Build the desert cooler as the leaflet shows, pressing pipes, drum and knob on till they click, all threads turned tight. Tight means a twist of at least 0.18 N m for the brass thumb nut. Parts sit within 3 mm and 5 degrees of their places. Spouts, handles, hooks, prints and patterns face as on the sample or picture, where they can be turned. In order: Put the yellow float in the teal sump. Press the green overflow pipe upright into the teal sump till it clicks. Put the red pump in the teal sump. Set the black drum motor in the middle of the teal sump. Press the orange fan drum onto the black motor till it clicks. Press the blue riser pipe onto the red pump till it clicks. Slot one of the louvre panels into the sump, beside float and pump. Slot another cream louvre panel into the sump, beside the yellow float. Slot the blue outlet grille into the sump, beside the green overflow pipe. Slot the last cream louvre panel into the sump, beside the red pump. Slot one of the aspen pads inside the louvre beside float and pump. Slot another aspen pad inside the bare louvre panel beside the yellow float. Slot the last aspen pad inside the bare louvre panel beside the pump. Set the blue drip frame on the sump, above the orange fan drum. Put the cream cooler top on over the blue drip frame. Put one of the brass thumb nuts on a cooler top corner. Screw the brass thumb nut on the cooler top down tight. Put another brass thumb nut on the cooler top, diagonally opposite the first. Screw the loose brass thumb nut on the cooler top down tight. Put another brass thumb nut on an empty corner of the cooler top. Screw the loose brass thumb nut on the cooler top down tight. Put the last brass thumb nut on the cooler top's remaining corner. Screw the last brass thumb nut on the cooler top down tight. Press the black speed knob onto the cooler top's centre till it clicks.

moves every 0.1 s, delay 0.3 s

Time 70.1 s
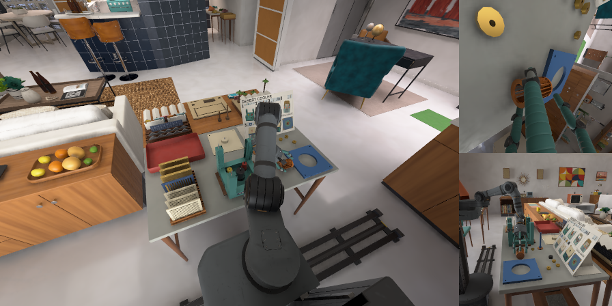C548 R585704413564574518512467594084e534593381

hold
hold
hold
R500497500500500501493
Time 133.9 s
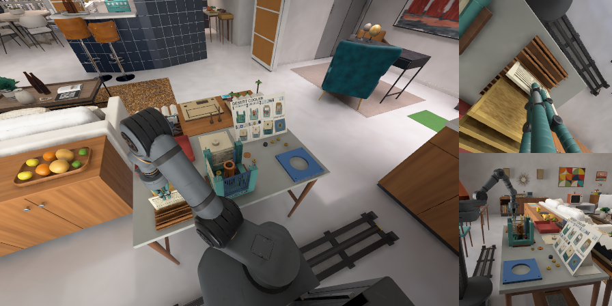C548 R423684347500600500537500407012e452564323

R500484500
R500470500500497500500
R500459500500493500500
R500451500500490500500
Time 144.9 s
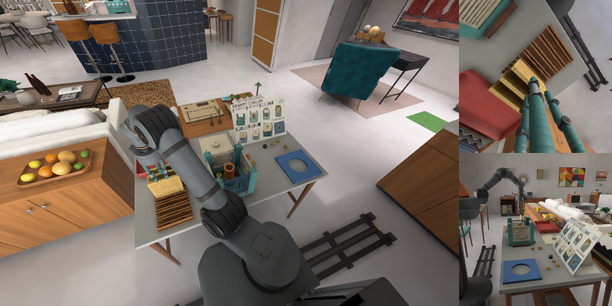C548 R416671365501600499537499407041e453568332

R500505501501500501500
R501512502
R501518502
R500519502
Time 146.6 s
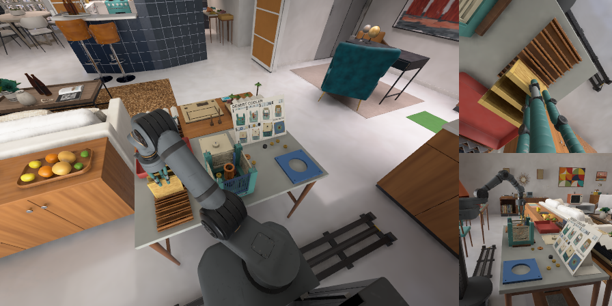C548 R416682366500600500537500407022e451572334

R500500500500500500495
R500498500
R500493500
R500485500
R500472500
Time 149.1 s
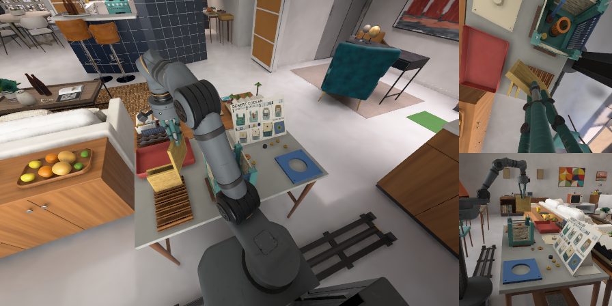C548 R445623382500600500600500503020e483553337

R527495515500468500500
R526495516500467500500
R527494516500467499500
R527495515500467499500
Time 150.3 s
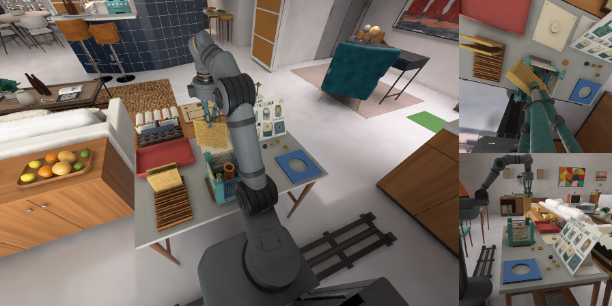C548 R481617402500600500504500600020e504555350

R509525505500488500500
R503522502
R501513501
R499506500
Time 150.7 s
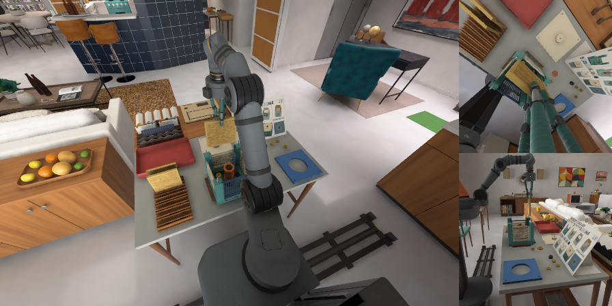C548 R490622408501600500466501594020e509556353

hold
hold
R500500500500499500500
hold
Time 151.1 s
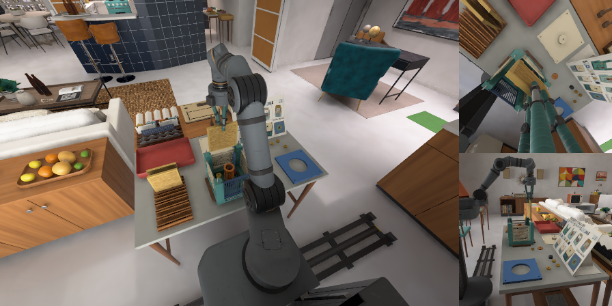C548 R491628408500600500464500593020e510556352

hold
R501503500
R501506501
R501507501
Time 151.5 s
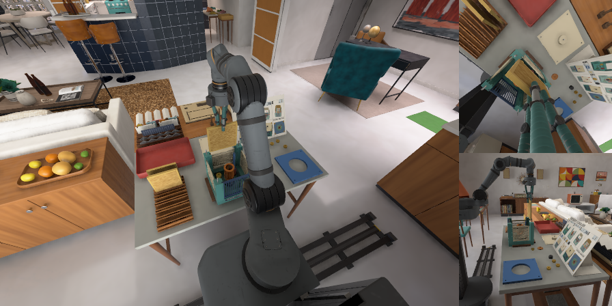C548 R490628408500600500463500593020e510556352

R501507501
R501507500500499499500
R500506500
R500508500500500500500
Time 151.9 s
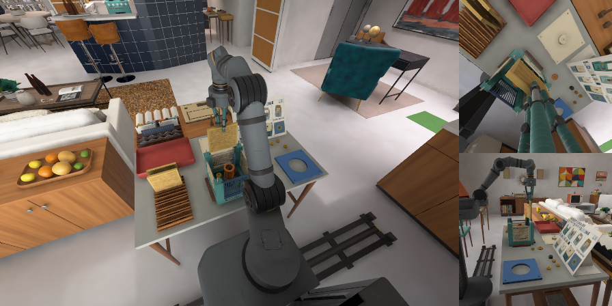C548 R491630408500600500463500593020e510556353

R500509500
R501508500
hold
hold
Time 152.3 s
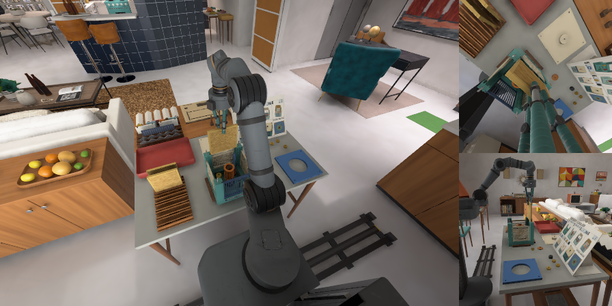C548 R491633409501600501463500593020e510557353

hold
R502497501
R502491501
R501489501
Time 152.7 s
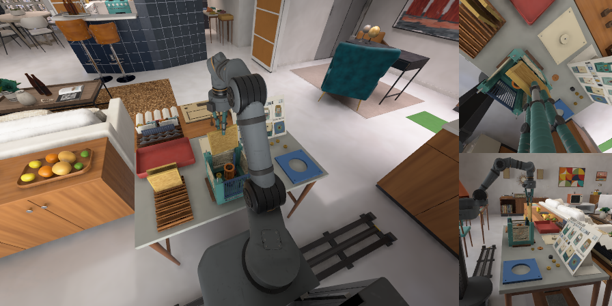C548 R491634408501600500463500593020e510557353

R499491500
hold
R500499500
hold
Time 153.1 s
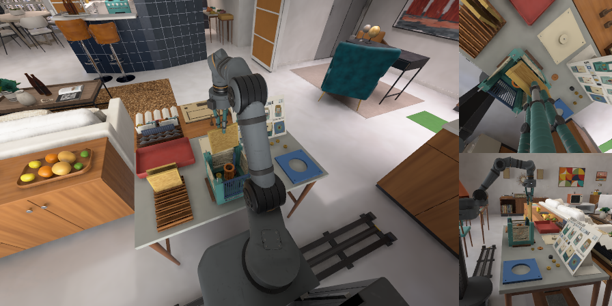C548 R491631408501600500463500593020e510556353

hold
hold
hold
R500501500498501504500
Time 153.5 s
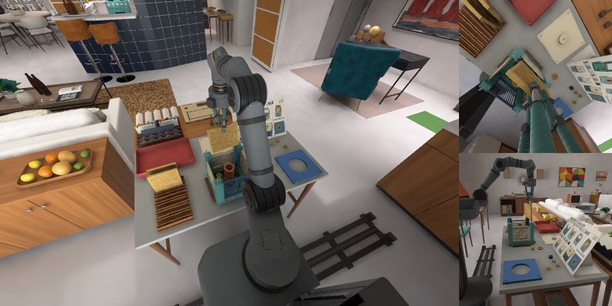C548 R491630408501600500463500593020e510556353

R500503500497501508500
R501504500498500507500
R500506500499500503500
R499508499
R499509499
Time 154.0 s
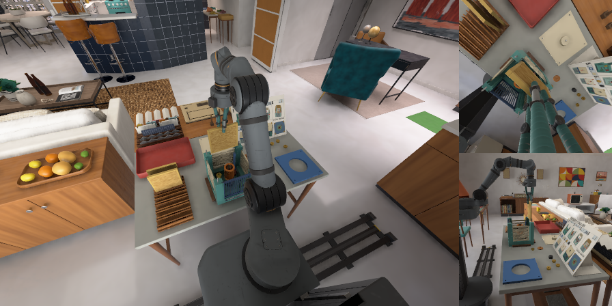C548 R491631408494600497464500593020e513557354

R500506500
hold
hold
hold
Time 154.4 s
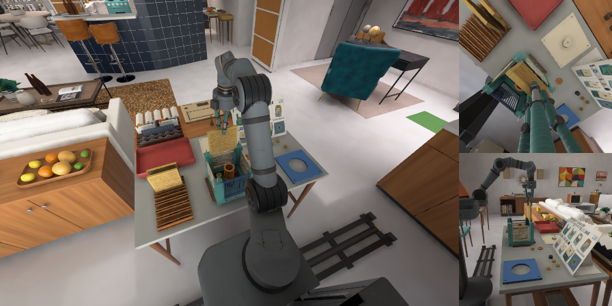C548 R491634408493600497464500593020e514557354

R500505500
R500512500
R500523500
R500532501
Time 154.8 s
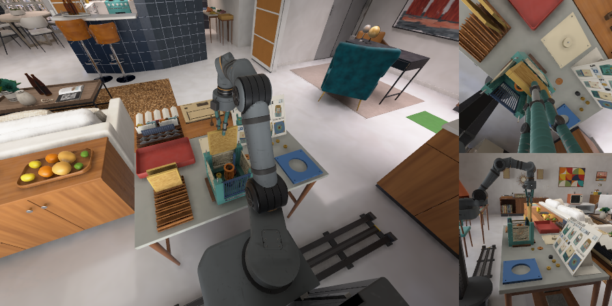C548 R491635408493600497464500593020e514557354

R500536501
R500538500
R501538500
R501537500
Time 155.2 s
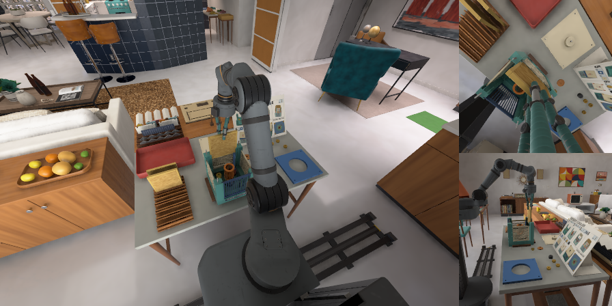C548 R491646408493600497463501593020e513559357

R501533501
R501527501
R501520500
R501514500
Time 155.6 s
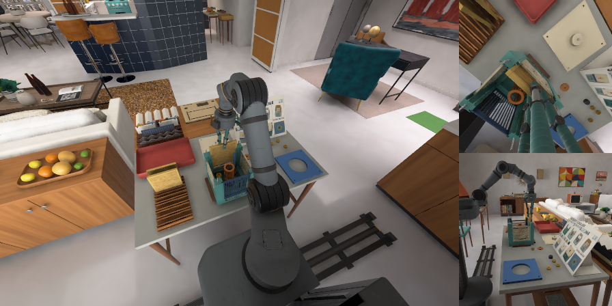C548 R491663408492600496463501593020e512563361

R501510500
R501508500
R501505501
hold
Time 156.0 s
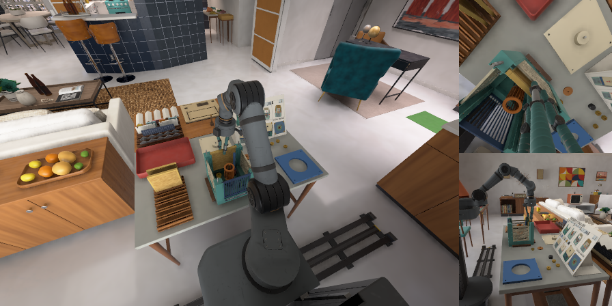C548 R491671408493600497463500593020e512566363

hold
R501504501499500500521
hold
R501503500
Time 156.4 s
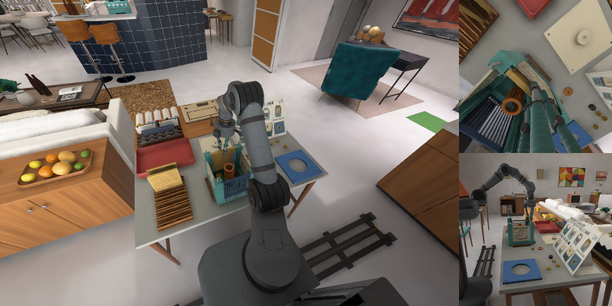C548 R491672409493600497463500593020e511566364

R501502499
R500497499
R500489499499501500500
R500476500500506500500
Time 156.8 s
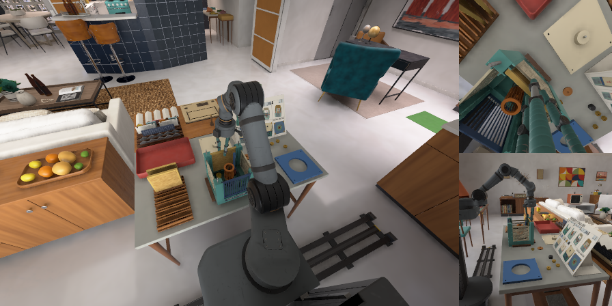C548 R491672409493600497463500593040e511566364

R499467499499513499500
R496467498498521499500
R492473497498528499500
R487480495498532498500
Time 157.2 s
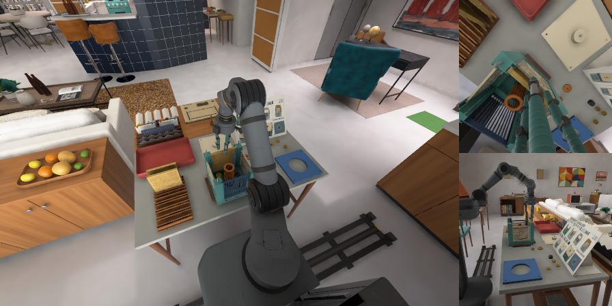C548 R491662408493600497473501596041e512562360

R483486493498532498500
R479491491498531498500
R477495490498531498500
R474499489498532499500
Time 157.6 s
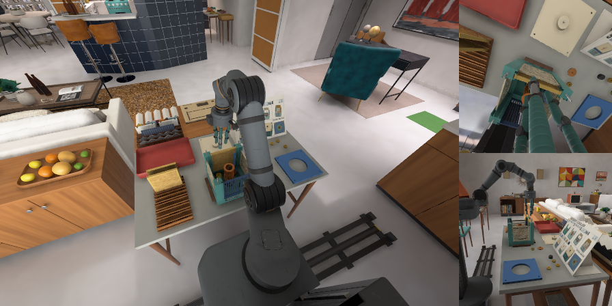C548 R486653406494600498518503598041e508559356

R472502488498532499500
R470503488498532499500
R469505487499532498500
R468507486499532498500
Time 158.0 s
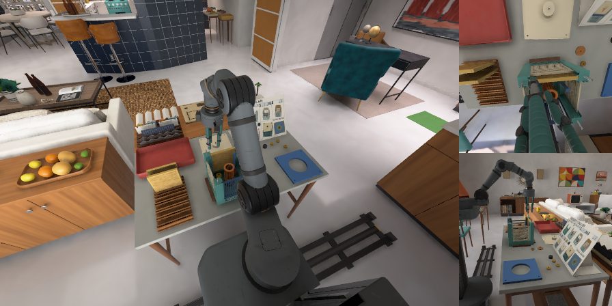C548 R475652402495600498562505579041e501558352

R467508486499531499500
R467508487499531499500
R467508487499532499500
R467508486499532499500
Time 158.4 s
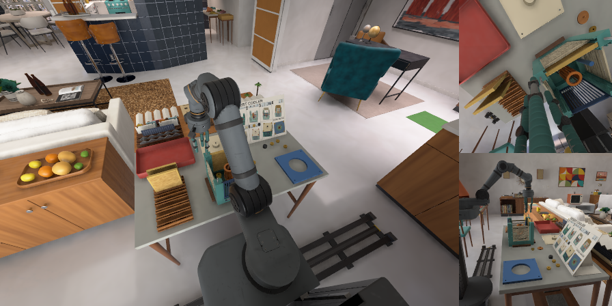C548 R461655396497600498591504541041e490558349

R467508486500532499500
R466508486500532499500
R467508486500532499500
R467509486500532499500
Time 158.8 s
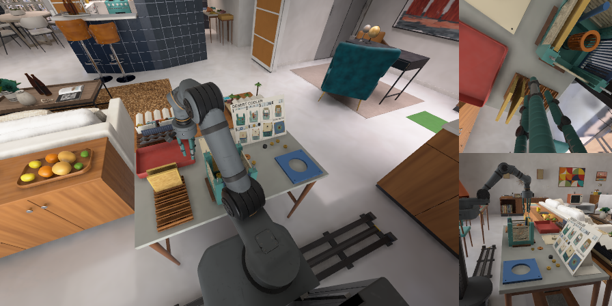C548 R446658390498600499600502494041e479561347

R467508486500532500500
R467508486500532500500
R467508486500532499500
R467508487500531499500
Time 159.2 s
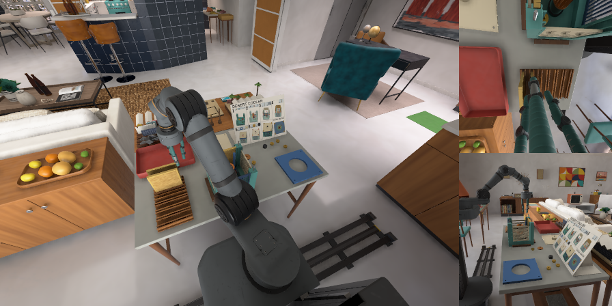C548 R431662384499600499585501448041e468565343

R468509487500529500500
R475512490501524500500
R481514493501518500500
R490513496500510500500
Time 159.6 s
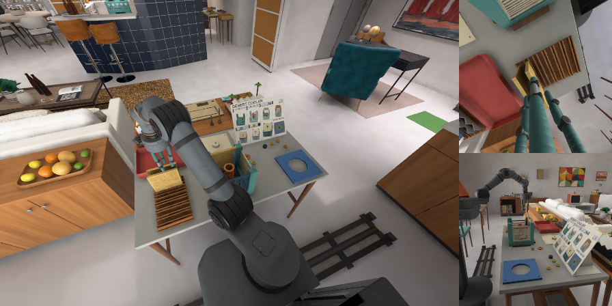C548 R417666378500600499553500415041e457570340

R497511499
hold
hold
R500500500
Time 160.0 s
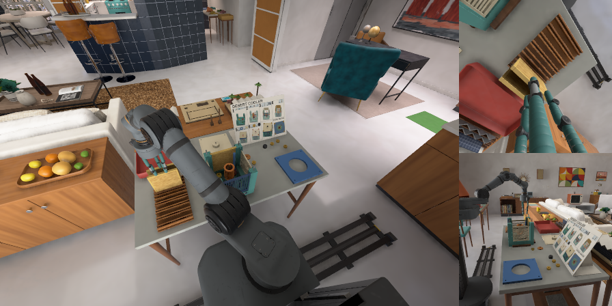C548 R412672376500600500537500407041e452575339

hold
hold
hold
R500505500
R500511500
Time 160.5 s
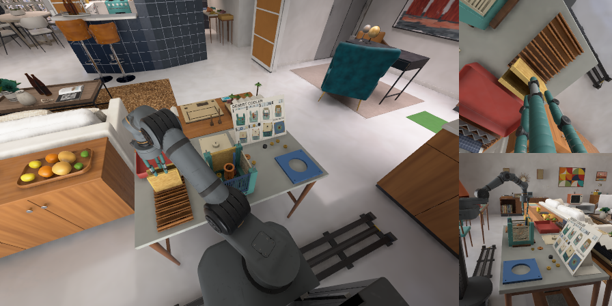C548 R412672376500600500537500407041e452575339

R500516501
R500517501
R500515500
R500510500
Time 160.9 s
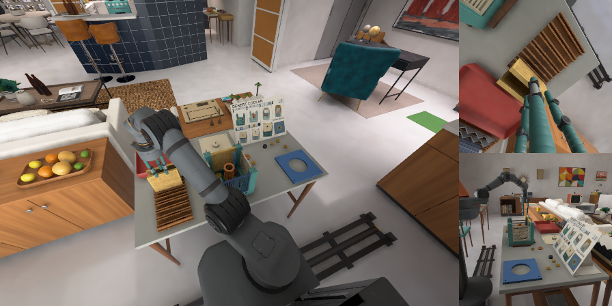C548 R412676376500600500537500407041e451577340

hold
R500501500
R500500500
hold
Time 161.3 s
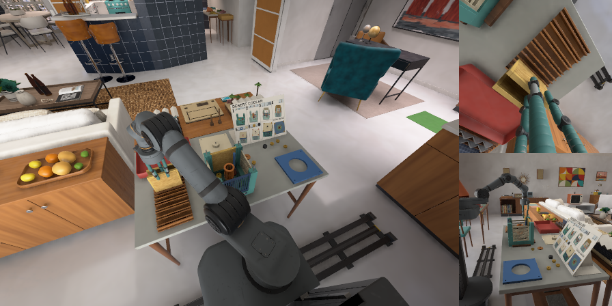C548 R412681376500600500537500407041e450579341

R500500500500501500476
hold
R500500500500500500500
hold
hold
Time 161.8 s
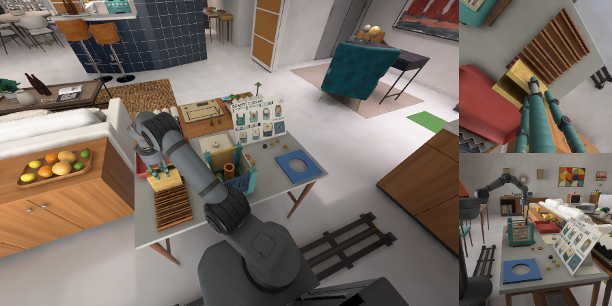C548 R412681376500600500536500407038e450579341

hold
hold
hold
R500499500500500500495
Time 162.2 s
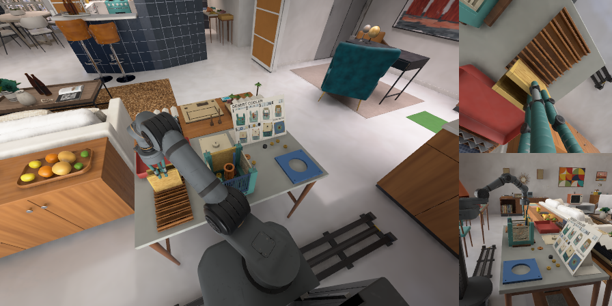C548 R412681376500600500537500407021e450579341

R500494500
R502486500500501500500
R508476500500505500500
R517468500500511500500
R528465501500519499500
R535464501500524499500
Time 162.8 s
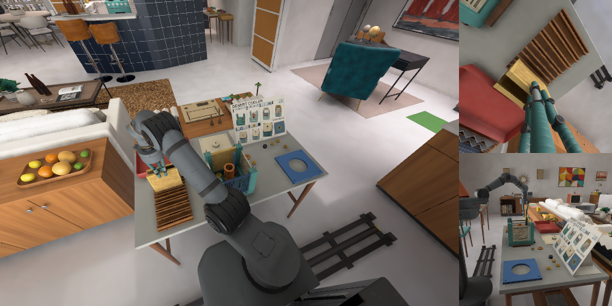C548 R413677376500600500535500406020e453575340

R538465501499526499500
R540466501499527499500
R540466501499527499500
R539465500499527499500
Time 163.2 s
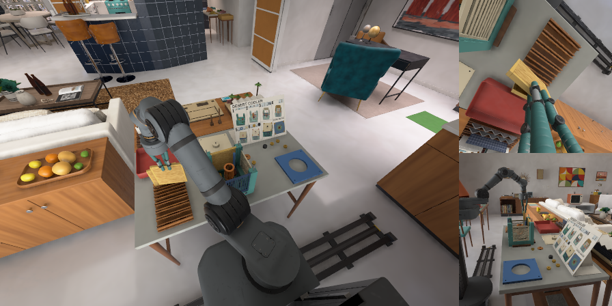C548 R425661376499600501506501400020e464562335

R539465500499527499500
R539466501500527499500
R539466502500527499500
R539466501499527499500
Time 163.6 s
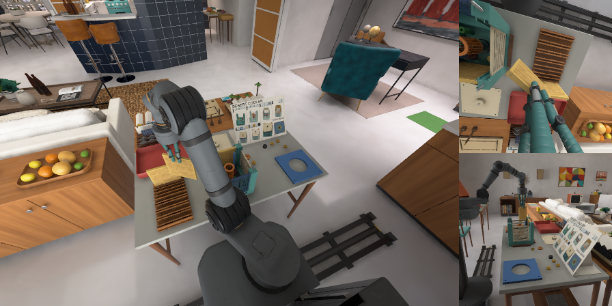C548 R442646376499600501466500406020e477552330

R539466501499527499500
R539466502499527499500
R539470502499528499500
R538480502500527499500
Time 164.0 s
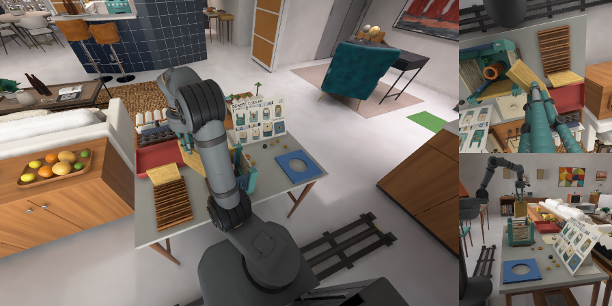C548 R459631377500600501431500427020e488547324

R525500501500518499500
R512518501499509499500
R503521501
R500514501
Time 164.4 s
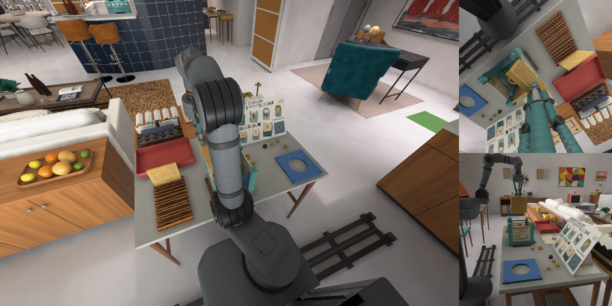C548 R475621377500600501408501460020e494545321

R500506500501500500500
hold
hold
hold
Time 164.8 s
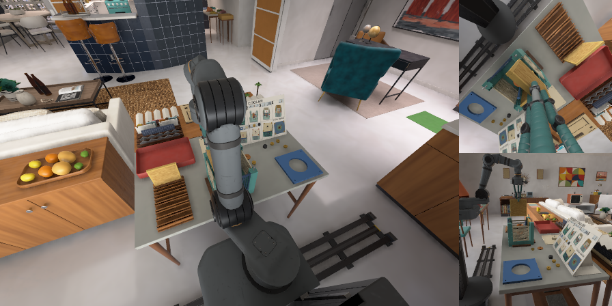C548 R477628378501600500407501464020e494546321

hold
hold
R500503500
R500506501
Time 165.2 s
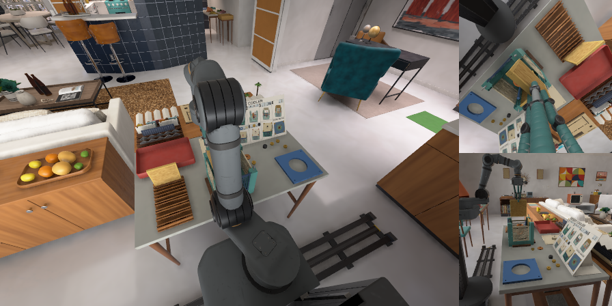C548 R477628378501600501407501464020e494545321

R500507501
R500507501
R500508500
R500509500
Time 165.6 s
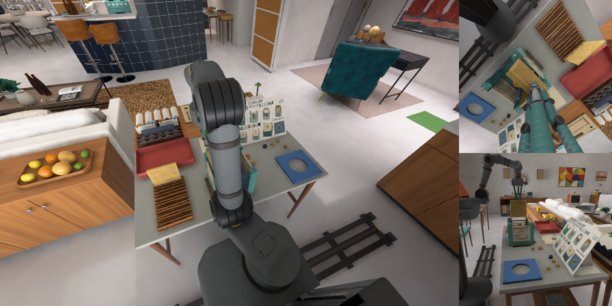C548 R477630378501600501407501464020e494546322

R500506500
hold
hold
hold
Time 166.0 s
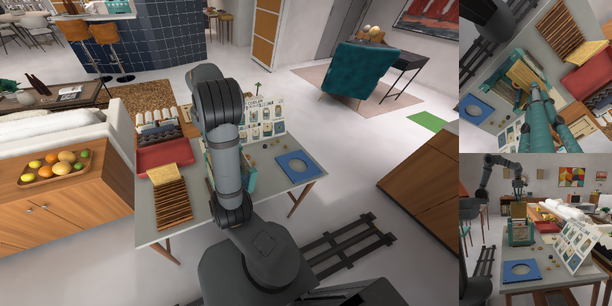C548 R477634378501600501407501464020e493546322

R500505500
R500512500
R500523501
R500532500
R500536500
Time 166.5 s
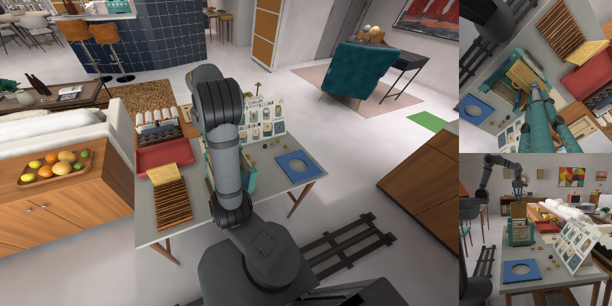C548 R477635378501600501407501464020e493546323

R501537500
R501538500
R501537500
R501533500
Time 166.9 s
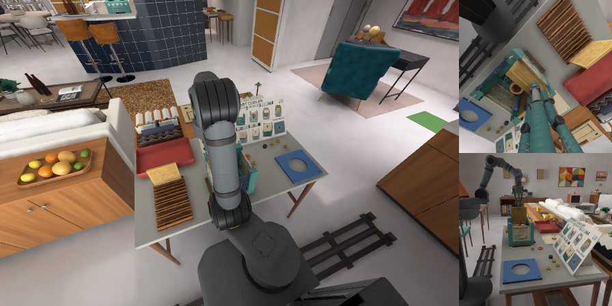C548 R477649378501600500407501464020e490549328

R501527501
R501520500
R501514500
R501510500
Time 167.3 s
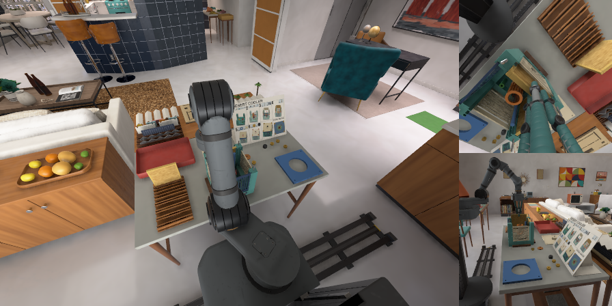C548 R477665378501600500407501463020e488553335

R501508501
hold
hold
R501502501500500500521
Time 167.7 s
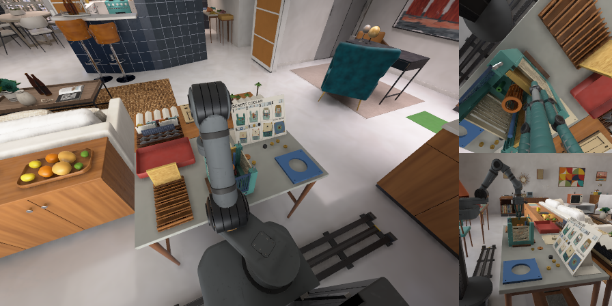C548 R477671378501600501407501463020e487555338

hold
R501501501
R501500501
R501495501
R501488501
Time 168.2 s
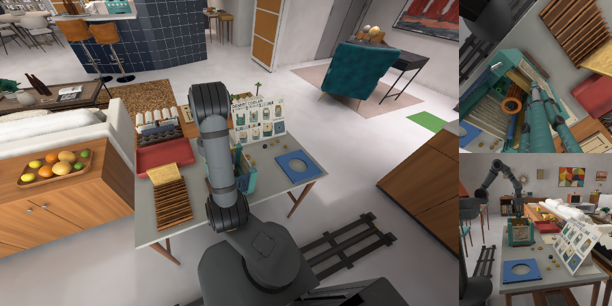C548 R477671378501600501407501463020e487555338

R499477500500496500500e506490490
R495471499500490500500e506489488
R480479502499481500500
R464492504499474500500
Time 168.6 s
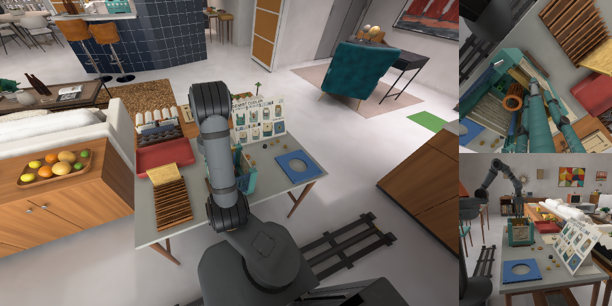C548 R477666378501600501408501461041e488552335

R453500505499470500500
R450503505500469500500
R451504505500469501500
R451505505500469501500
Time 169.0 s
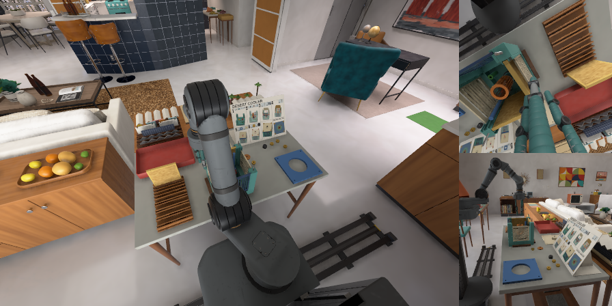C548 R464661380501600500427501432041e483553335

R450506505500469501500
R449506505500469501500
R449505505501470501500
R450505505501470502500
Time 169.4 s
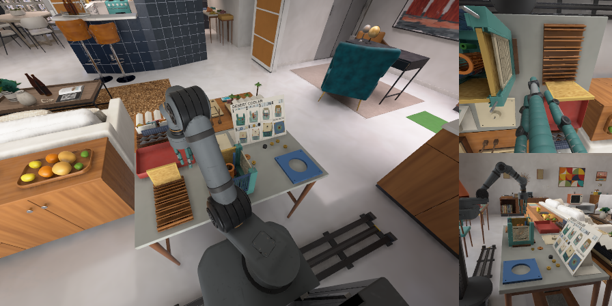C548 R442663382501600500467500406041e471560339

R451505506500470502500
R454506506500472502500
R463510505500478501500
R474513504501485501500
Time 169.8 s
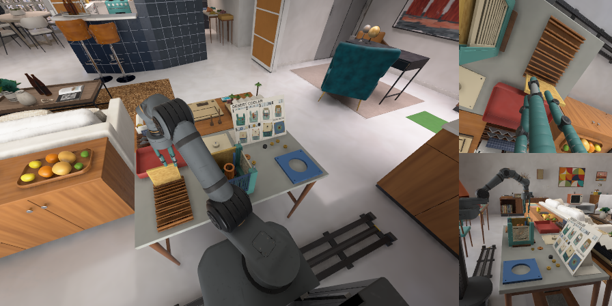C548 R420665384501600500513500401041e458573343

R486513503501492501500
R496510502
R500505501
hold
